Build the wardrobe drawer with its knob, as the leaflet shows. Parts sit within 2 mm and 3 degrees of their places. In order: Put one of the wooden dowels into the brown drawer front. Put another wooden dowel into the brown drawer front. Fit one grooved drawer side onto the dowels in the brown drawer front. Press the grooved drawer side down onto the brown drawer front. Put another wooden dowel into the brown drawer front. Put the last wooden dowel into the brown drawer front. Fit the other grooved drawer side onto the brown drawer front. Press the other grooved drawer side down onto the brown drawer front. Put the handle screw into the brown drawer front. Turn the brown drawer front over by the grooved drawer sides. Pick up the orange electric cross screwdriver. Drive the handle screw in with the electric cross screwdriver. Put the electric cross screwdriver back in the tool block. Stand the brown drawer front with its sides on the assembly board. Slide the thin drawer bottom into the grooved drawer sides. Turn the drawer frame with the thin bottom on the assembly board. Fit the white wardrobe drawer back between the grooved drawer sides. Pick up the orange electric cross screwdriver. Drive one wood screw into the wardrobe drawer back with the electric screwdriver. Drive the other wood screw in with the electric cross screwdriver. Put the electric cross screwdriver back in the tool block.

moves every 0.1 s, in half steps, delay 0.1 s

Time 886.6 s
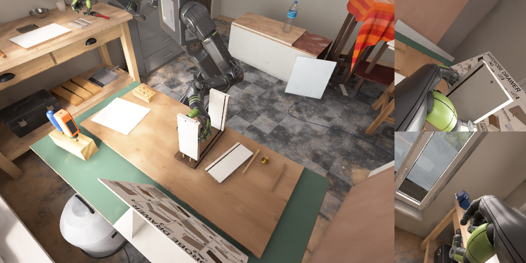C548 R336619589464587467438451439009t518530606i518564607m507543574r490540566l479539560e405640660 L498644383447518417416500554078t515499625i523405625m506405625r489457556l478458551e550654491

L498512502t505455493e480518512
L498508502e488512510
L500504500
hold
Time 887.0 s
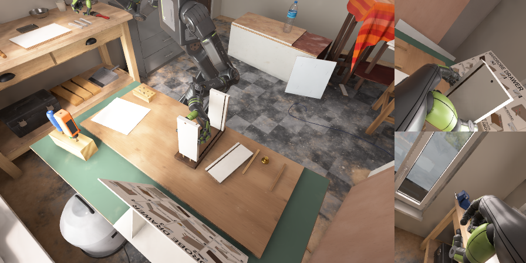C548 R336619589464587467438451440009t518530606i518564607m507543574r490540566l479539560e405640660 L498647383448518416415500553078t516499625i523405625m506406625r489457556l478458551e546658493

hold
L500498502
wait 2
Lt502455493i499525500
hold
L500500502
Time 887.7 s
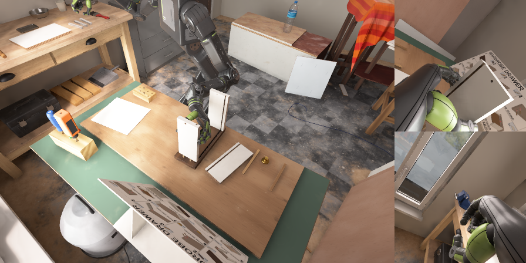C548 R336619589464587467438451440009t518530606i518564607m507543574r490540566l479539560e405640660 L498647383448518416415500553078t516499625i524405625m506406625r489457556l478458551e546658493

L500500502498502498500
L500502502
L500502502
L500502502
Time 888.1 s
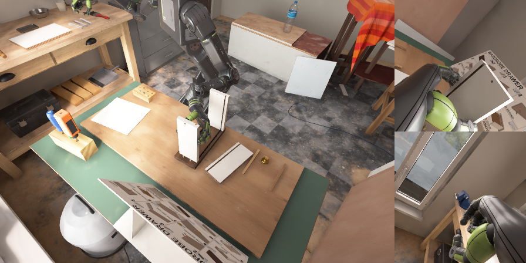C548 R336619589464587467438451440009t518530606i518564607m507543574r490540566l479539560e405640660 L498648383447518417416501554078t515499625i524405625m506405625r489457556l478458551e546658494

L500504500
L500504500
L500504502
L500506502
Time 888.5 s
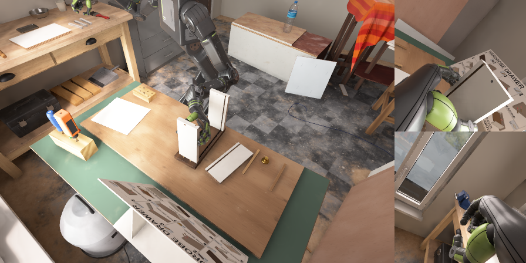C548 R336619589464587467438451440009t518530606i518564607m507543574r490540566l479539560e405640660 L498649383447518417416501554078t515499625i524405625m506405625r489457556l478458551e546659495

L500510500
L500512500
L500514500
L500514500t500456493
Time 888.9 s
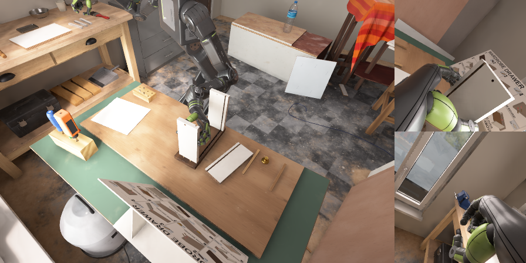C548 R336619589464587466438451440009t518530606i518564607m507543574r490540566l479539560e405640660 L498650383447517417416502554078t517499625i525405626m507405625r489457556l478458551e545660495

L500514500502500500500
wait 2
L500510500t498466497i498519501m499518499
L500506500502500500500t499488500i499506500m499506500
L500504500500500500500t500501500i500499500m500499500
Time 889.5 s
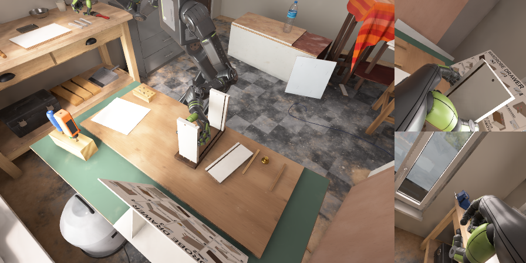C548 R336619589464587466438451440009t518530606i518564607m507543574r490540566l479539560e405640660 L498650383447517417416502554079t518499625i525405626m507405625r489457556l478458551e545660496

L502500502t500503500i500497500m500497500e504498502
Lt500505500i500496501m500496500e506496502
L504498506t498512498i499494500m499489500r500502503l501502504
L508494516t498511498i499493499m499491500r500501503l500501503
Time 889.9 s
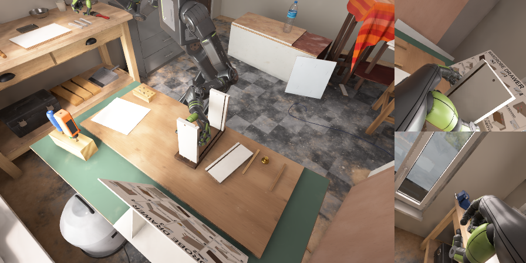C548 R336619589464587467438451440009t518530606i518564607m507543574r490540566l479539560e405640660 L498650384447516417416502554092t518506624i525399626m507399625r490457557l478459551e545660496

L512490522t498507499r500502507l501502506
L508482524498500500500m500499500r500500504l500501503
L500472522r500500504l500500503e514494504
L492462516r500500502l500500502e512490490
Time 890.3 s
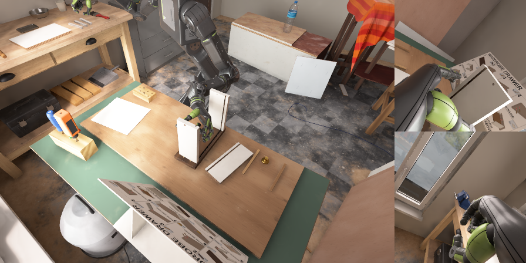C548 R336619589464587466438451440009t518530606i518564607m507543574r490540566l479539560e405640660 L500647388447516416416503554096t516513623i524396625m506393625r490459563l478461556e547659499

L484452512r500500502e506490480
L482438508e504486470
L486424506r500501501l501500501e504482460
L488410506e505474450
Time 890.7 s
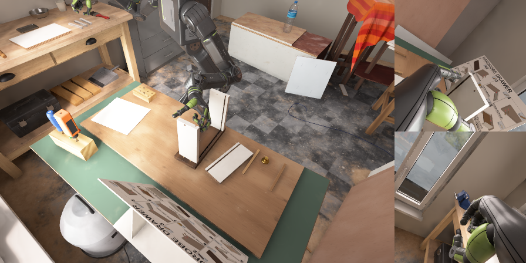C548 R336619589464587467438451440009t518530606i518564607m507543574r490540566l479539560e405640660 L496635391447516416416503554096t516513623i524396625m506393625r490459565l478461558e549657495

L492404506r500501501l501500501e505470444
L492404504e501468442
L492410504t499500500e497468442
L494430504e495472454
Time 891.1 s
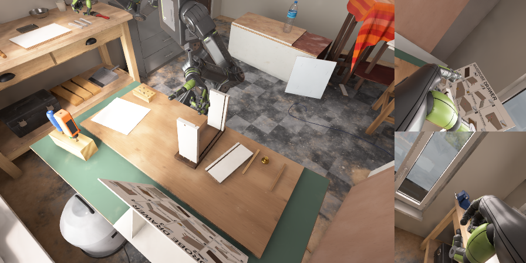C548 R336619589464587467438451440009t518530606i518564607m507543574r490540566l479539560e405640660 L494615392447516416416503554096t516513623i524396625m506393625r490460566l479461559e550651484

L498456502e496482472
L500476502
hold
hold
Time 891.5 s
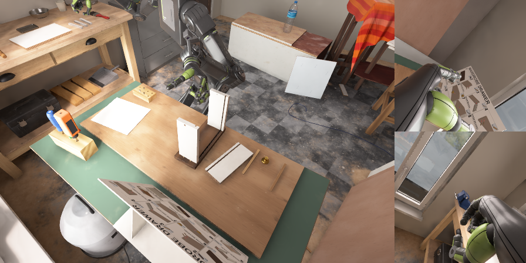C548 R336619589464587467438451440009t518530606i518564607m507543574r490540566l479539560e405640660 L494607392447516416416503554096t515513623i524396625m506393625r490460566l479461559e549646476

hold
hold
L500500500
hold
L500500500
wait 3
B499503503
B497514511
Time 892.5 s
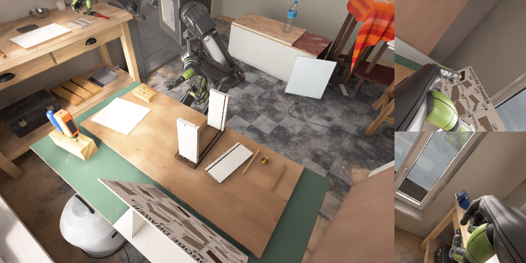C548 R336619589464587467438451440009t518530606i518564607m507543574r490540566l479539560e405640660 L494607392447516416416503554096t515513623i524396625m506393625r490460566l479461559e549646477

B495528523
B492540533
B489548540
B488551543
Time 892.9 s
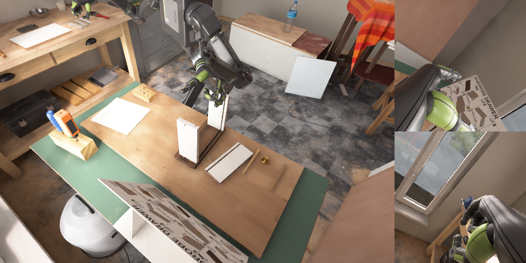C548 R341619571466587464441451436009t518530606i518564607m507543574r490540566l479539560e407640646 L511606385453516413412503548096t515513623i524396625m506393625r490460566l479461559e562646472

B489550542
B491544537
B493534528
B495521517
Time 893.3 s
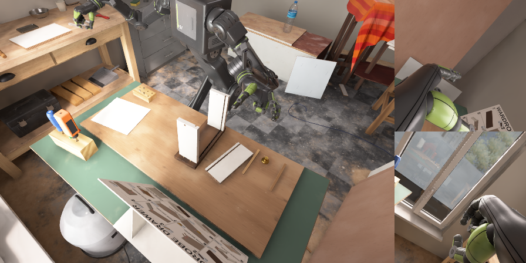C548 R359618535470587461450451429009t518530606i518564607m507543574r490540566l479539560e413640619 L551608372464516408407502537096t515513623i524396625m506393625r490460566l479461559e589646466

B498509508
B500510508
B501521516
B501535527
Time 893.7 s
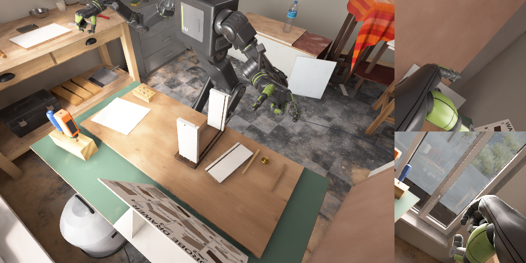C548 R364619527472587459453450427009t518530606i518564607m507543574r490540566l479539560e416640611 L562606371468515407406503533096t515513623i524396625m506393625r490460566l479461559e597646465

B500545535
B500552539
B500552539
B500548536
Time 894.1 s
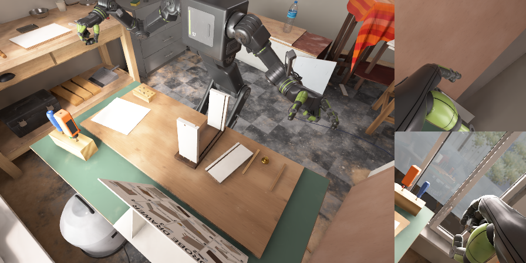C548 R383618492477587456462451422009t518530606i518564607m507543574r490540566l479539560e424640580 L598608360479516404402502522096t515513623i524396625m506393625r490460566l479461559e623646459

B500539530
B500528522
B500514511
hold
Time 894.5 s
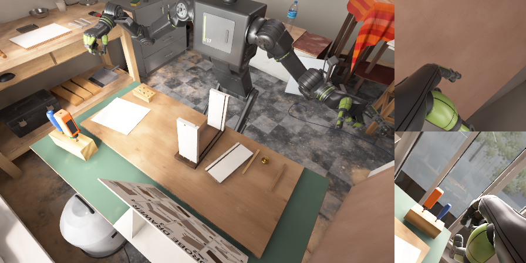C548 R397618471480587455468451419009t518530606i518564607m507543574r490540566l479539560e430640565 L621608356486516402401502515096t515513623i524396625m506393625r490460566l479461559e636646457

hold
hold
hold
hold
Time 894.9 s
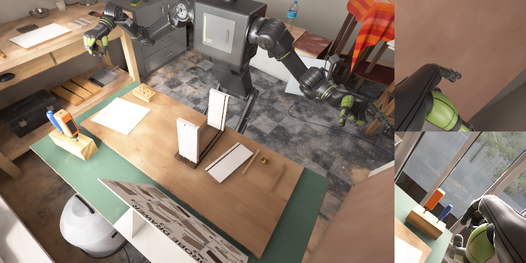C548 R396619471481587454468451419009t518530606i518564607m507543574r490540566l479539560e431640564 L621606357487516402401503514096t515513623i524396625m506393625r490460566l479461559e637646456

hold
hold
hold
hold
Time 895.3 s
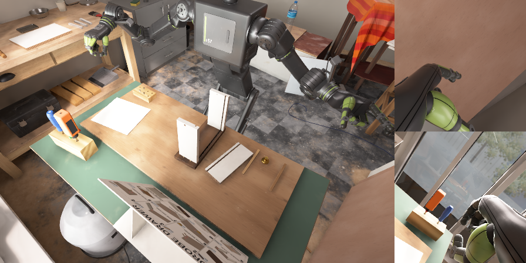C548 R397619470481587455468451419009t518530606i518564607m507543574r490540566l479539560e431640564 L622607356487516402401503514096t515513623i524396625m506393625r490460566l479461559e637646457

Lt507496502i500495498
Lt537473501i500489495m500491498r500501508l500500502
Lt558443487i502473485m499477494r498488538l499499519
Lt551418467i503465475m498463484r494443553l492476541
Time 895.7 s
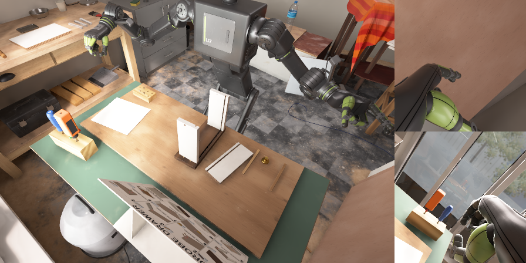C548 R397619470481587454468451419009t518530606i518564607m507543574r490540566l479539560e431640564 L622607357487516402401503514096t527506625i524393624m507391625r490461568l479461560e637646457

Lt511412453i502471477m498470485r493401525l481434534
Lt482436463i501483484m499481487r495410494l481420505
Lt480470483i500497496m499491492r499459485l487449491
Lt489492497i500506506m500498497r500490493l497483491
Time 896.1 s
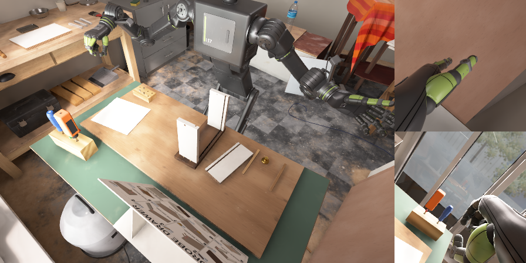C548 R397619470481587454468451419009t518530606i518564607m507543574r490540566l479539560e431640564 L622607357487516402401503514033t565402578i526357598m505352608r483364606l460390596e637646457

Lt499506507i498547522m500529517r501512508l499499499
Lt496517516i495587504m500585513r503554516l503525512
Lt486527521i495589461m501604471r506594488l513566503
Lt478527517i497551444m501574444r506583448l518575469
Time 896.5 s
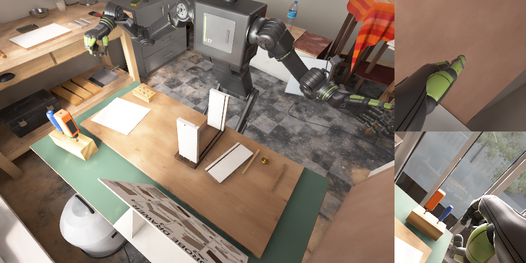C548 R397619470481587454468451419009t518530606i518564607m507543574r490540566l479539560e431640564 L622607357487516402401503514000t559406585i524407620m504386625r484381616l460390596e637646457

Lt482519510r503543443l512550452
Lt488509504l507514464
Lt496504502i500500497m500500493l503500488
Lt498503501i500500499m500499494r500499494l501499495
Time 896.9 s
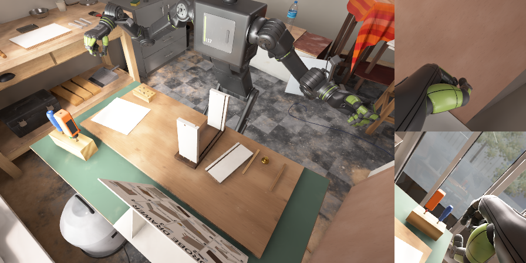C548 R397619470481587454468451419009t518530606i518564607m507543574r490540566l479539560e431640564 L622607357487516402401503514000t537432602i521458565m505460569r490463564l477464560e637646457

Rt505502501i500503501m499500502 Lt499502500
Rt525514502i498519510m499502517r500498506l500500501 Lm500500498r500500498l500499497
Rt542532495i500548509m497533547r498510535l499501519 Lr500500499
Rt542548481i504565494m497586542r494553553l492525541
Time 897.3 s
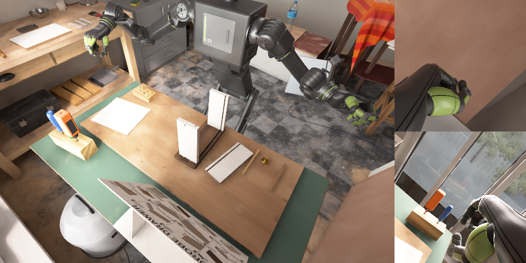C548 R397619470481587454468451419008t526533608i517570611m506543579r490539568l479539560e431640564 L622607357487516402401503514000t535435602i521458564m505459564r490462559l478463555e637646457

Rt520555470i510556481m499604509r493597529l483569533
Rt496547470i508527485m501577480r494593495l482581504
Rt488528481i506509492m501522488r499546485l489550490
Rt491510494i502494504m501501499r500511492l498515491
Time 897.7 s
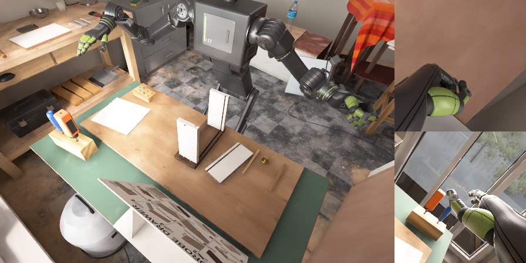C548 R397619470481587455468451419034t567593581i524638602m504645611r483626613l463601601e431640564 L622607357487516402401503514000t535435602i521458564m505460564r490462558l478463554e637646457

Rt499494507i499457518m500467518r501489508l500500499
Rt498481517i496414500m501417507r503445516l502480511
Rt488471523i495414459m501399466r506406487l511437504
Rt478471519i496450447m501431440r506417448l516424473
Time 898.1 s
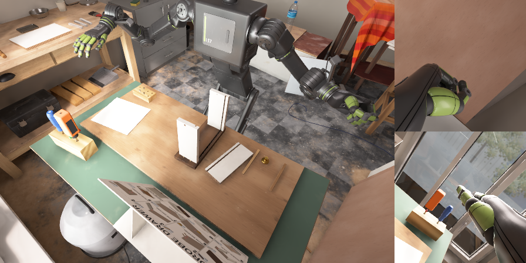C548 R397619470481587455468451419000t558596583i525592619m505609626r484619616l461612595e431640564 L622607357487516402401503514000t535435602i521458564m505460564r490462558l478463554e637646457

Rt480480512i498488463m501477449r504458443l512447452
Rt489489505i500500489m500499479r501493467l507484461
Rt496496501i500500496m500500494l503500484
Rt498498500r500501495l501501495
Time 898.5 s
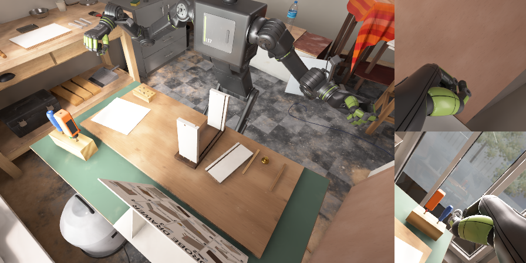C548 R397619470481587454468451419000t536567602i520542565m506540566r490537564l477537559e431640564 L622607357487516402401503514000t535435602i521458564m505460564r490462558l478463554e637646457

Rm500500499r500501496 L500492500
L500480502
Rt501500500 L500464502
Rt500500499 L500450502e510474468
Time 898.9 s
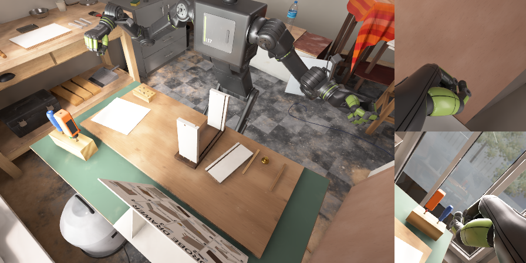C548 R397619470481587455468451419000t535565602i521542564m505540564r490538559l478538554e431640564 L622605357487516402401503514000t535435602i521458564m505460564r490462558l478463554e637646455

Rt499500500 L500450500e510472468
Rt499500500 L500460500e506478476
L500476502
hold
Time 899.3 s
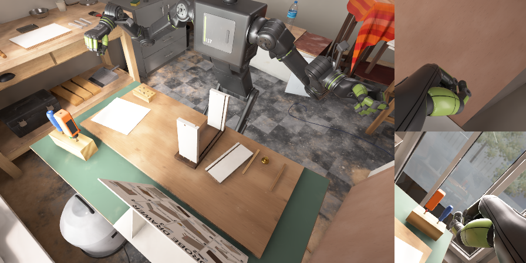C548 R397619470481587455468451419000t535565602i521542564m505540564r490538559l478538554e431640564 L622596356487516402401503514000t535435602i521458564m505460564r490462558l478463554e639641449

hold
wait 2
L498502498502502498500
L492506492506504498500e496502494
L486510488508506496500e490506488
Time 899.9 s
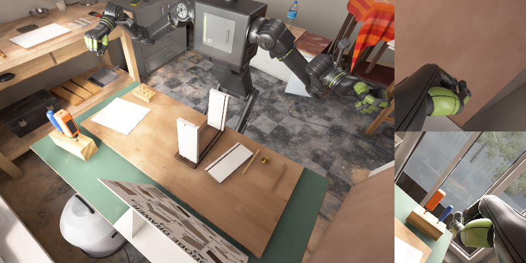C548 R397619470481587454468451419000t535565602i521542564m505540564r490538559l478538554e431640564 L622595356486517402401503515000t535435602i521458564m505460564r490462558l478463554e639640449

L480514484512510494500e488506484
L472518480516512490500e484506480
L466520478518516488500e480506476
L458522473520520486500e478508474
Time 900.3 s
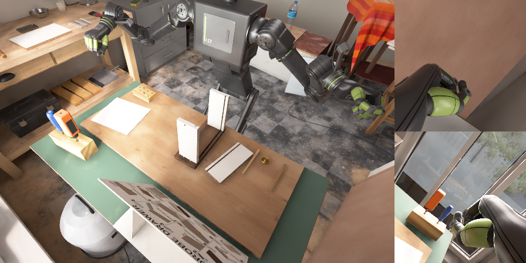C548 R397619470481587455468451419000t535565602i521542564m505540564r490538559l478538554e431640564 L617599353481526406403506522000t535435602i521458564m505460564r490462558l478463554e637641445

L450524471520524484500e474508470
L442520471520530480500e472506466
L434518471520534478500e468504462
L426514473520538476500e467500460
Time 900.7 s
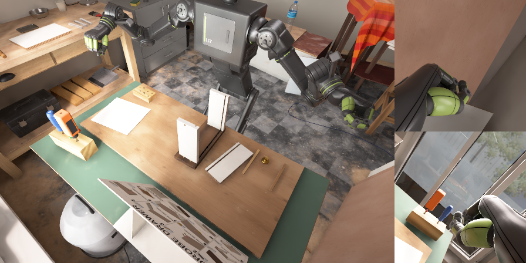C548 R397619470481587455468451419000t535565602i521542564m505540564r490538559l478538554e431640564 L606605347468544416410513541000t535435602i521458564m505460564r490462558l478463554e631643438

L420510475518542472500e463496458
L414504477514546468500e461492454
L408496483510548466500e461488452
L406488487506552464500e461484452
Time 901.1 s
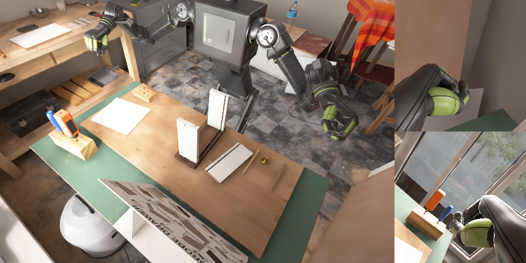C548 R397619470481587455468451419000t535565602i521542564m505540564r490538559l478538554e431640564 L587608341456563436431522569000t535435602i521458564m505460564r490462558l478463554e623642428

L406480491502556462500e459478451
L400482497500560462500e455474451
L382500505502568464500e455474455
L364522514508578464500e449472455
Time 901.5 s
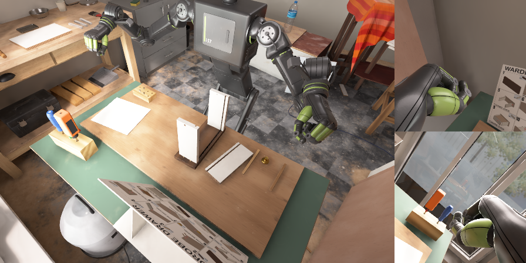C548 R397619470481587455468451419000t535565602i521542564m505540564r490538559l478538554e431640564 L565606339453578458474533591000t535435602i521458564m505460564r490462558l478463554e614637417

L356528528508586466500
L361522540504588470500
L375510548500586474500e446456461
L389500555496586476500e452448465
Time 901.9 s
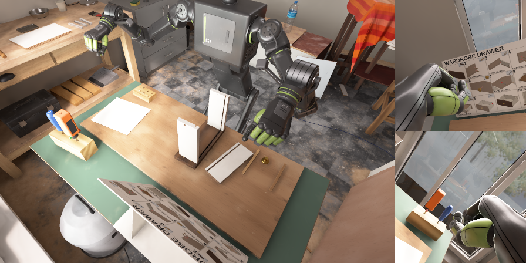C548 R397619470481587455468451419000t535565602i521542564m505540564r490538559l478538554e431640564 L535612346460591491541526587000t535435602i521458564m505460564r490462558l478463554e602629408

L409496561492584478500e456446469
L429496563492580480500e462448476
L449494561492576484500e466446478
L463488558492572488500e474444482
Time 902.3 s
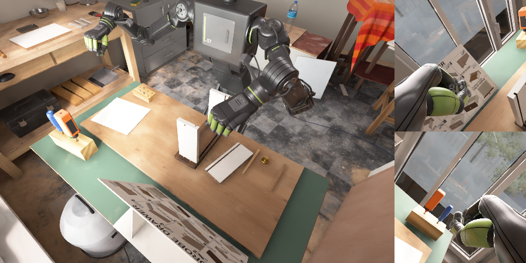C548 R397619470481587455468451419000t535565602i521542564m505540564r490538559l478538554e431640564 L515612359477597507588517544000t535435602i521458564m505460564r490462558l478463554e592617401

L473486552492566492500e478446486
L483482544492560494500e478450490
L490478536494554498500e480450492
L496476530494548500500e484454494
